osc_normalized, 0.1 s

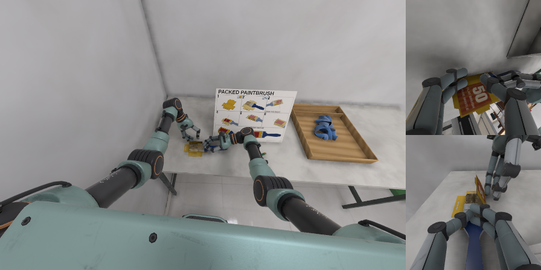R 526 31 37, -10 91 -39, 99 12 1, 0, tips 0 -8 144, 12 2 146, -12 0 144. L 570 105 37, -16 -44 -88, 11 -90 43, 22, tips 0 21 146, 12 -18 147, -12 -18 147. Base. Camera 124 8 704, 58 6 -81, 10 -99 0

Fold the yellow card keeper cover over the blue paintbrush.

[0.000, 0.000, 0.000, 0.000, 0.000, 0.000, 1.00, 0.000, 0.000, 0.000, 0.000, 0.000, 0.000, 0.000, 0.000, 0.000, -0.020, 0.002, 0.008, -0.008, 0.030, -0.001, 0.65, 0.000, 0.000, 0.000, 0.000, 0.000, 0.000, 0.000, -0.009, 0.003, 0.000, 0.000, 0.000]
